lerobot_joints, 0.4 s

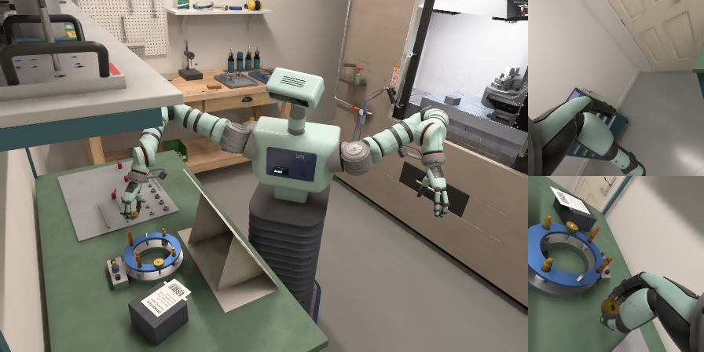R joints 109 122 -115 119 88 -49 49, 411 -491 117, -1 0 -100, 98 -18 -1, 22, tips 13 22 104, 20 57 105, 5 57 105. L joints 77 140 -51 129 126 -79 67, 330 448 304, 0 0 -100, -91 -42 0, 81, tips 13 10 103, 18 -89 104, 3 -90 105. Torso joints 228. Base. Camera 1303 157 882, -85 -18 -50, -24 97 5
{"right_j1.pos": 108.7, "right_j2.pos": 122.0, "right_j3.pos": -115.2, "right_j4.pos": 119.0, "right_j5.pos": 87.9, "right_j6.pos": -48.7, "right_j7.pos": 49.4, "right_grip.pos": 27, "right_thumb_x.pos": 13.3, "right_thumb_y.pos": 22.4, "right_thumb_z.pos": 104.4, "right_index_x.pos": 19.7, "right_index_y.pos": 57.0, "right_index_z.pos": 104.9, "right_middle_x.pos": 4.5, "right_middle_y.pos": 57.3, "right_middle_z.pos": 105.4, "left_j1.pos": 76.8, "left_j2.pos": 140.1, "left_j3.pos": -50.7, "left_j4.pos": 128.5, "left_j5.pos": 126.2, "left_j6.pos": -79.5, "left_j7.pos": 67.4, "left_grip.pos": 100, "left_thumb_x.pos": 12.7, "left_thumb_y.pos": 10.3, "left_thumb_z.pos": 103.3, "left_index_x.pos": 17.8, "left_index_y.pos": -89.0, "left_index_z.pos": 104.3, "left_middle_x.pos": 3.4, "left_middle_y.pos": -89.5, "left_middle_z.pos": 105.2, "t1.pos": 228.4, "forward.pos": 0.0, "left.pos": 0.0, "turn_left.pos": 0.0}

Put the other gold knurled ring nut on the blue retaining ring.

{"right_j1.pos": 107.9, "right_j2.pos": 113.2, "right_j3.pos": -114.0, "right_j4.pos": 119.4, "right_j5.pos": 86.7, "right_j6.pos": -45.8, "right_j7.pos": 50.5, "right_grip.pos": 9, "right_thumb_x.pos": 13.3, "right_thumb_y.pos": 41.4, "right_thumb_z.pos": 98.4, "right_index_x.pos": 19.0, "right_index_y.pos": 48.5, "right_index_z.pos": 103.1, "right_middle_x.pos": 4.5, "right_middle_y.pos": 47.2, "right_middle_z.pos": 101.6, "left_j1.pos": 76.9, "left_j2.pos": 140.2, "left_j3.pos": -50.7, "left_j4.pos": 128.5, "left_j5.pos": 126.3, "left_j6.pos": -79.5, "left_j7.pos": 67.3, "left_grip.pos": 100, "left_thumb_x.pos": 12.7, "left_thumb_y.pos": 10.3, "left_thumb_z.pos": 103.3, "left_index_x.pos": 17.8, "left_index_y.pos": -89.0, "left_index_z.pos": 104.3, "left_middle_x.pos": 3.4, "left_middle_y.pos": -89.5, "left_middle_z.pos": 105.2, "t1.pos": 228.4, "forward.pos": 0.0, "left.pos": 0.0, "turn_left.pos": 0.0}
